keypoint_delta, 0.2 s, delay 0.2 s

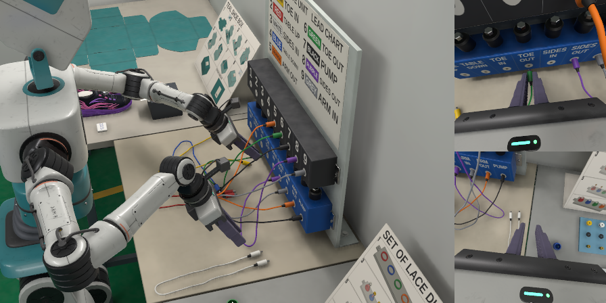R 2 1025 1079, 48 87 13, 26 0 -96, 26. L 62 1122 1541, 62 76 16, 26 0 -97, 12. Base. Camera 2047, -1 58 81, 100 2 0

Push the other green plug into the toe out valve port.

R500500500500500500500500500 L502501501497501512504501488 B500500500
